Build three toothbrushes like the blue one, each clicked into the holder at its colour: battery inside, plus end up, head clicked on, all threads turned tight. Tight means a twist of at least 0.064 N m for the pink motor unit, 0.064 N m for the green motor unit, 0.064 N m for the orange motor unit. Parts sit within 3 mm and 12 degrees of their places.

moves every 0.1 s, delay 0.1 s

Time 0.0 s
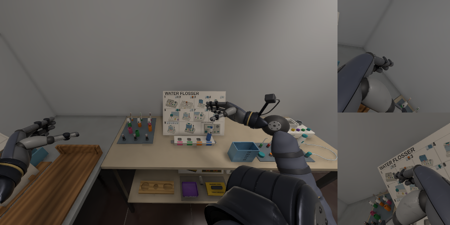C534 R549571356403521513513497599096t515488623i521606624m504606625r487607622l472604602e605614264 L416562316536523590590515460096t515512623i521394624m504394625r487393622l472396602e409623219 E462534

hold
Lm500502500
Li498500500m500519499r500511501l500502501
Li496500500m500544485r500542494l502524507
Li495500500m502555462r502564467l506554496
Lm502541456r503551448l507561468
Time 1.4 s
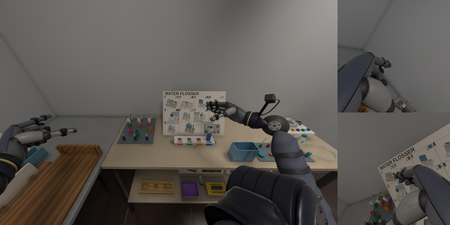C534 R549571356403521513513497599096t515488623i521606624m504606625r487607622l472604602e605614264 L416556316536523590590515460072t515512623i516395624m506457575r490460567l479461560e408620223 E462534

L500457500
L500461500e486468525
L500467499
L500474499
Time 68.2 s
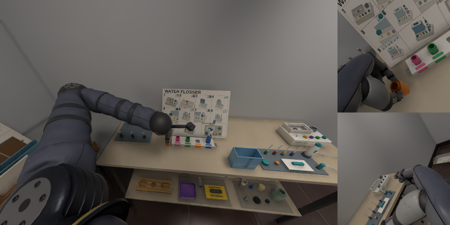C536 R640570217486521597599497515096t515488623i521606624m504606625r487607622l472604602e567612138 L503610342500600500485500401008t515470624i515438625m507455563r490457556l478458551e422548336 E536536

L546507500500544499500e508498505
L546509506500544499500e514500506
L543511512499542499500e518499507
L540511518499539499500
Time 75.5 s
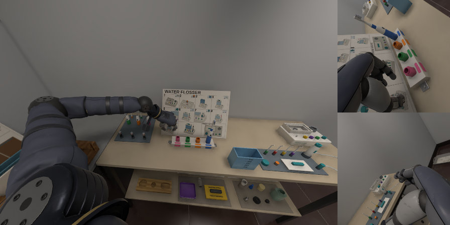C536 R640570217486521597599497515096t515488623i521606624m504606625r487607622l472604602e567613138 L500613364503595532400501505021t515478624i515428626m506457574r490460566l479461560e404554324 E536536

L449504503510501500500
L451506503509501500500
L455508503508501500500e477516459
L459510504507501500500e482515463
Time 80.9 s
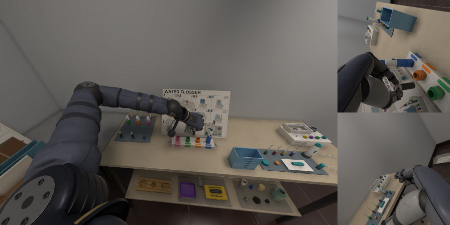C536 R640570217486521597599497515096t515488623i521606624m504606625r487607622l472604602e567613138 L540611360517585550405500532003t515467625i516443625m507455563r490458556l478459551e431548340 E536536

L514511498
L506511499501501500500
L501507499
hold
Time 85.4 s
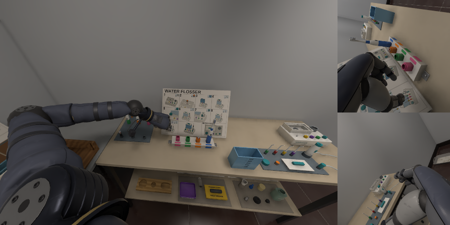C536 R640569217486521597599497515096t515488623i521606624m504606625r487607622l472604602e568612138 L494612363517584551406499533017t515476625i515431626m506457574r490460566l478461560e394559314 E536536

L447502505500500500500
L447504505
L448505506500500500500e488516468
L450507506e491516471
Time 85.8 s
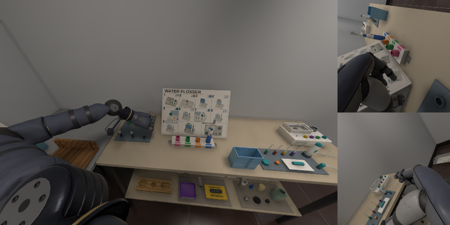C536 R640569217486521597599497515096t515488623i521606624m504606625r487607622l472604602e568612138 L470613365518584551406499533017t515476625i515431626m506457574r490460566l478461560e384565296 E536536

L455509505e495512479
L461510504
L469510504500500500500
L479511504
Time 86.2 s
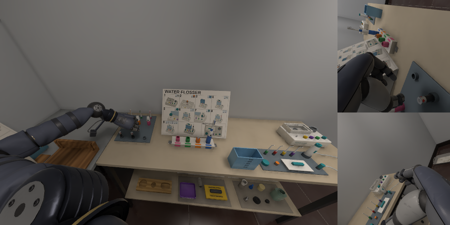C536 R640570217486521597599497515096t515488623i521606624m504606625r487607622l472604602e567613138 L450617367518584551406500534017t515476625i515431626m506457574r490460566l478461560e382572285 E536536

L488512504
L495509503
L499504501
hold
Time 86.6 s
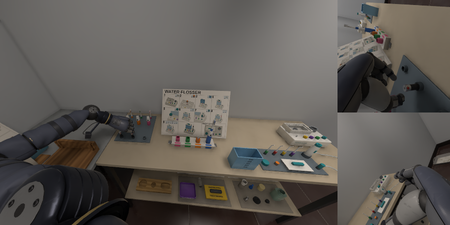C536 R640570217486521597599497515096t515488623i521606624m504606625r487607622l472604602e567613138 L444622369518584551406500534017t515476625i515431626m506457574r490460566l478461560e381573284 E536536

hold
hold
L501508503
L501516505
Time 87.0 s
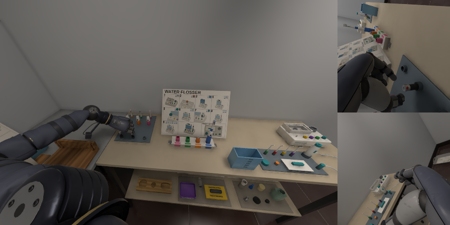C536 R640570217486521597599497515096t515488623i521606624m504606625r487607622l472604602e567613138 L444624369518584551406500534017t515476625i515431626m506457574r490460566l478461560e381573285 E536536

L501515505
L501511504
hold
L501501500
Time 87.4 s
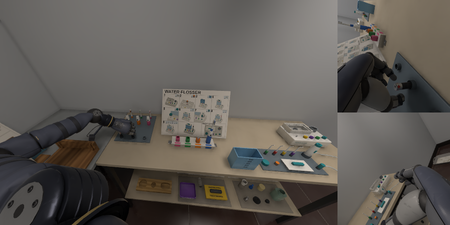C536 R640570217486521597599497515096t515488623i521606624m504606625r487607622l472604602e567613138 L444628371518584551406500534017t515476625i515431626m506457574r490460566l478461560e382573287 E536536

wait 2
Lt500494500i500505500
Li500506500
Lt500494500i500506500
Lt500494500i501507500
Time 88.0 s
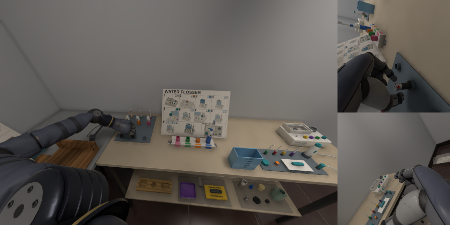C536 R640570217486521597599497515096t515488623i521606624m504606625r487607622l472604602e567613138 L444629371518584551406500534011t515472625i515434626m506457574r490460566l478461560e382573287 E536536

Lt500495500i501507500
Lt500494500i501507500
Lt500498499i500503499
Lt500494498i500506498m500500499r500500499l501500499
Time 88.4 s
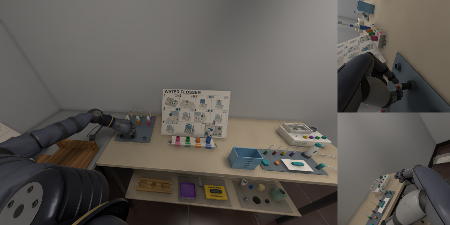C536 R640570217486521597599497515096t515488623i521606624m504606625r487607622l472604602e567613138 L444628371518584551406500534003t515467625i516441627m506457574r490460566l478461560e382573287 E536536

Lt501490496i501510496m500500497r500500497l501500497
hold
L500499500t501490497i502510497m500500497r500500497
L500494500m500500497r500500497l501499497
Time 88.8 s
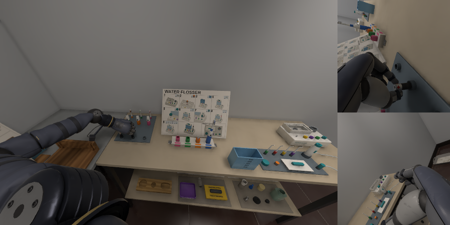C536 R640570217486521597599497515096t515488623i521606624m504606625r487607622l472604602e567613138 L444629371518584551406500534002t515466624i516442626m506457572r490460564l479461557e382573287 E536536

L501487500m500500497
L506483499m500500497r500500497
L513480498m500500497r500500497l500500498
L525478497
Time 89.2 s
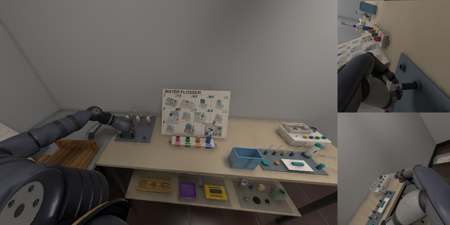C536 R640570217486521597599497515096t515488623i521606624m504606625r487607622l472604602e567613138 L445624371518584551406500534002t515466624i516442626m506456568r490460561l479460554e382572287 E536536

L537478496m500500497r500499497l500500498e504495514
L545480496
L549483495
L551486493m500499498r500499499l500499499
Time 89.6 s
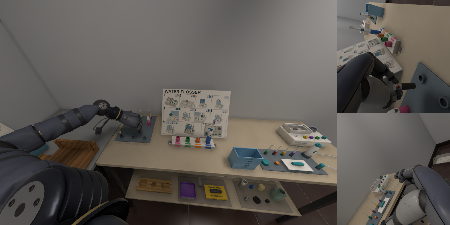C536 R640570217486521597599497515096t515488623i521606624m504606625r487607622l472604602e567612138 L460614369518584551406500534002t515466624i516442626m507456565r490459557l479460552e383569293 E536536

L552488493
L552491494
L553493494r499498499l500499499
L553495493
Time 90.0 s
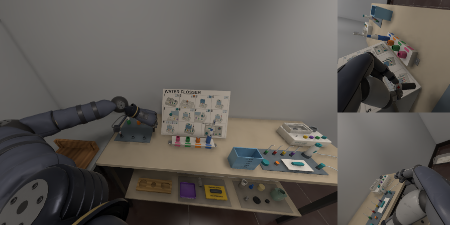C536 R640570217486521597599497515096t515488623i521606624m504606625r487607622l472604602e567612138 L483609367518584551406499534003t515466624i516442626m507455563r490459556l478459551e389562306 E536536

L553496494
L553499494e535482536
L552502494e539481535
L548504494
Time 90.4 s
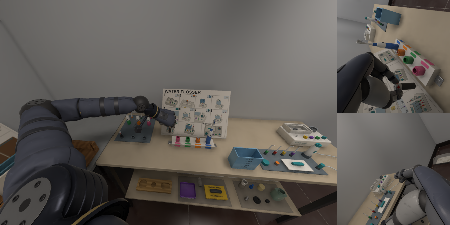C536 R640570217486521597599497515096t515488623i521606624m504606625r487607622l472604602e567612138 L507608364518584551406500534003t515466624i516442626m507455563r490457556l478458551e403554323 E536536

L543507494
L534509496
L525510497
L515511498
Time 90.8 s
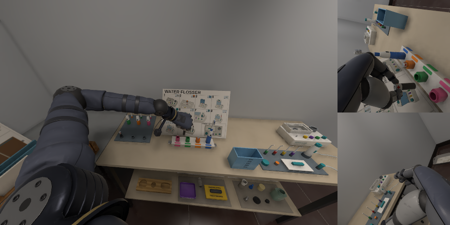C536 R640570217486521597599497515096t515488623i521606624m504606625r487607622l472604602e567613138 L526611362518584551406500534003t515466624i516442626m507455563r490457556l478458551e419550335 E536536

L507511499
L502507499
L500502500
hold
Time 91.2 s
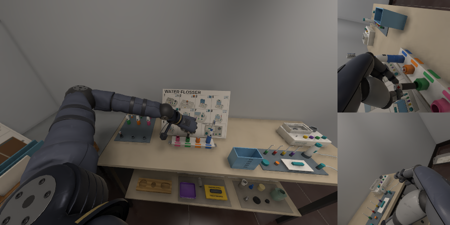C536 R640570217486521597599497515096t515488623i521606624m504606625r487607622l472604602e567613138 L531615361518584551406500534003t515466624i516442626m507455563r490457556l478458551e424551337 E536536

hold
L499501500498500499500
L499502501497499497500
L499503501
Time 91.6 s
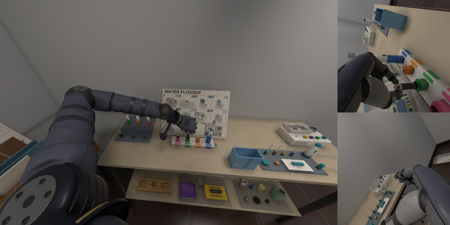C536 R640570217486521597599497515096t515488623i521606624m504606625r487607622l472604602e567613138 L531616361520585549406503533003t515466624i516442626m507455563r490457556l478458551e424551337 E536536

L500503500
L500503500
L500504500
L500507500
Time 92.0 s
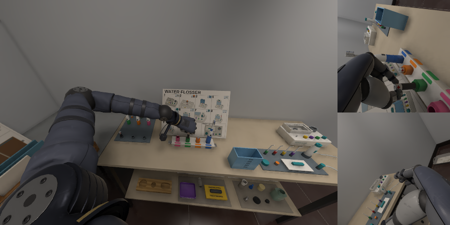C536 R640570217486521597599497515096t515488623i521606624m504606625r487607622l472604602e567613138 L531617361520585549406503533003t515466624i516442626m507455563r490457556l478458551e424552337 E536536

L500509500
L500510500e502500501
L500510499
L500510499
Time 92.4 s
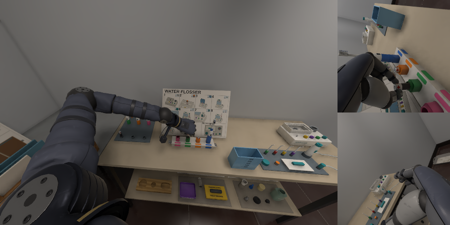C536 R640569217486521597599497515096t515488623i521606624m504606625r487607622l472604602e567612138 L531620361520585549406503533003t515466624i516442626m507455563r490457556l478458551e425552338 E536536

L500510500
L500509500
L500508500
hold
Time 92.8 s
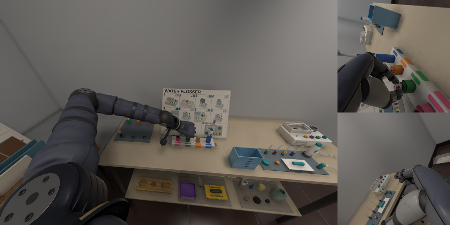C536 R640569217486521597599497515096t515488623i521606624m504606625r487607622l472604602e568612138 L531625361520585549406503533003t515466624i516442626m507455563r490457556l478458551e426554338 E536536

L500501500
hold
hold
Lt502493498i501508497
Lt500498499i500503499
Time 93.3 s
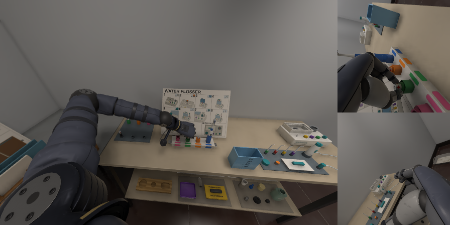C536 R640569217486521597599497515096t515488623i521606624m504606625r487607622l472604602e568612138 L531625361520585549406503533003t515466624i516442626m507455563r490457556l478458551e426554338 E536536

Lt500501500i500499500
Lt500502500i500498500
Lt500503500i500496500
Lt500504500i500496500
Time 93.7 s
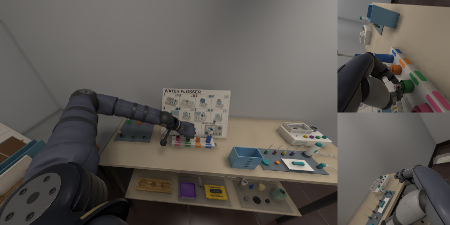C536 R640569217486521597599497515096t515488623i521606624m504606625r487607622l472604602e568612138 L531625361520585549406503533005t515468624i516440626m507455563r490457556l478458551e426554338 E536536

Lt500507500i499490500m500501505r500502504l500501504
Li499493500m500501504r500501504l500501503
Lm500501508r500502507l501502506
Lt500501500r500500504l500500503
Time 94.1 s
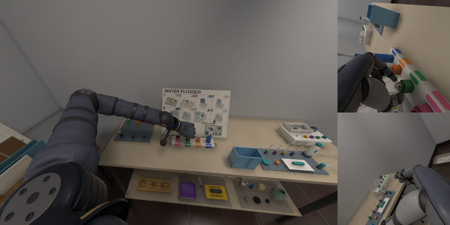C536 R640569217486521597599497515096t515488623i521606624m504606625r487607622l472604602e568612138 L531625361520585549406503533015t515474624i516432626m507456566r490458559l478459553e426554338 E536536

L500498500m500499504r500500504l500500503
L499492500m500500502r500500502l500500502
L497485500m500500502r500500502
L489483501
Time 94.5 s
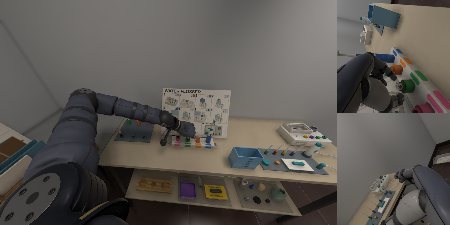C536 R640569217486521597599497515096t515488623i521606624m504606625r487607622l472604602e568612138 L530624361520585549406503533017t515475624i515431626m507456572r490459564l478460557e425554338 E536536

L478485501m500500502r500501501l501500501
L466486502r500501501
L456487503
L449490504500500501500r500500501l500501501e457507468
